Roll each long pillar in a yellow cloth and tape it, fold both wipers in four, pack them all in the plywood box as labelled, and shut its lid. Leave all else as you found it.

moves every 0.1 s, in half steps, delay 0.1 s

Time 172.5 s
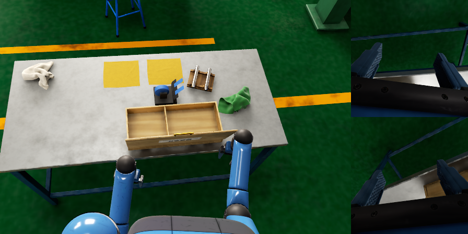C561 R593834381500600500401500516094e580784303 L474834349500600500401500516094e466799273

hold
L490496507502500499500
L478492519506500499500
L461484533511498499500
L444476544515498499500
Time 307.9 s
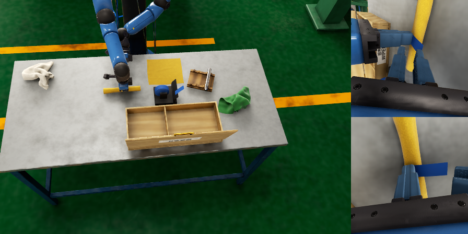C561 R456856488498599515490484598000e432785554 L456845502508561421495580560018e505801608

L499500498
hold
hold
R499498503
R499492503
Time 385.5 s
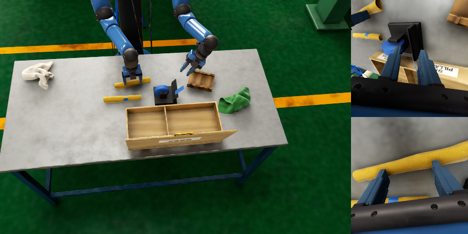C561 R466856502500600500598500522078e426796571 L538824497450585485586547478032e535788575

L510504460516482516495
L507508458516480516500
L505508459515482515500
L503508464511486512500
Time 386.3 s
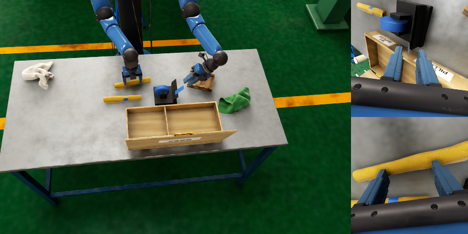C561 R467856502500600500598500522078e426796570 L541826484437577488577564504027e543775562

L498502492501500502500
L497506486505500502500
L495508482507500501500
L493512483509500500500
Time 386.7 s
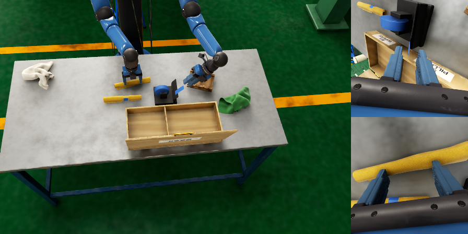C561 R466856502500600500598500522078e426796571 L540827482436576490576564506027e544770558

L491514487507500501500
L487516493
L485518497
L483520498
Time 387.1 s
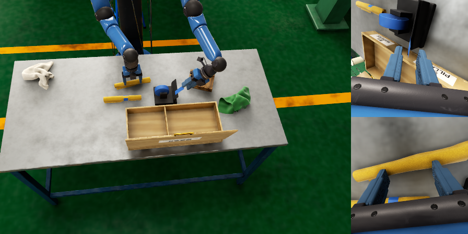C561 R467856502500600500598500522078e426796570 L538830480436576493576565508027e544764554

L486518499
L488514499
hold
L497502499
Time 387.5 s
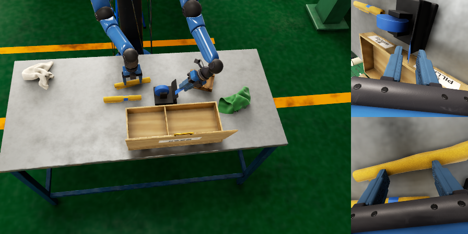C561 R466856502500600500598500522078e426796570 L535834480436576493576564508027e542765554

hold
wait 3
L502500499500500500473
hold
hold
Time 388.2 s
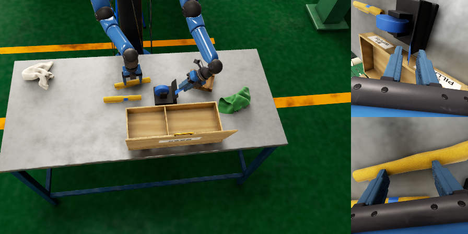C561 R466856502500600500598500522078e426796570 L535834479436576493576564508027e543764554

hold
hold
hold
hold
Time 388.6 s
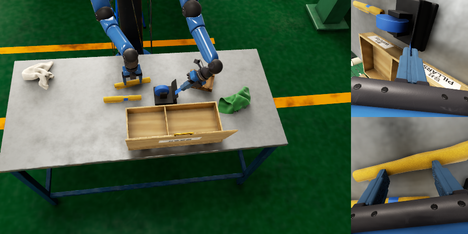C561 R466856502500600500598500522078e426796570 L535834479436576493576564508001e543764554

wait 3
L497498499501500497500
L495496498501500493500
L492496498501500490500
L489494497502500487500
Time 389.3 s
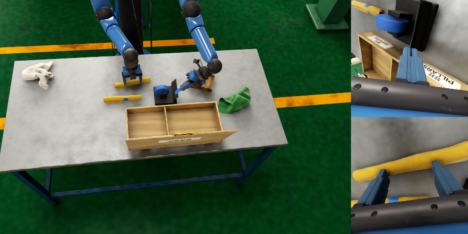C561 R467856502500600500598500522078e426796570 L534833479439579493578562509001e540768555

L489494497501500486500
L489494497501500486500
L489494497501502486500
L489494497501500486500
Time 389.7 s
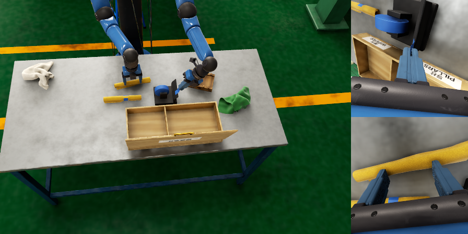C561 R466856502500600500598500522078e426796570 L532832479447585494584553509001e536772557

L488494499501500486500
L490492499501500486500
L490492499501500486500
L490488499502500487500
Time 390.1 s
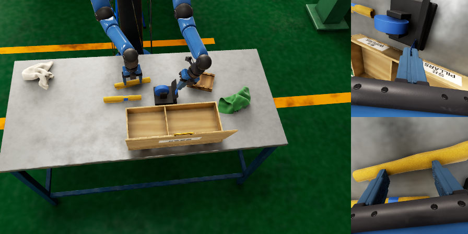C561 R466856502500600500598500522078e426796570 L530831479457590495590543510001e532775558

L495488498501500490500
L497486499501500493500
L500484500
L500484500501500497500
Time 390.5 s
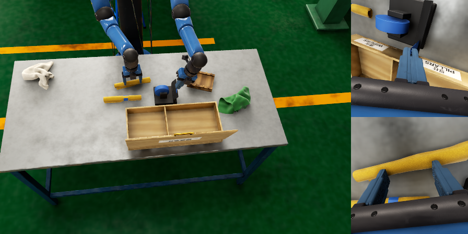C561 R466856502500600500598500522078e426796570 L528828478463593496592537510001e530775558

L499488498
L499492498501500497500
L500496500
L500498500
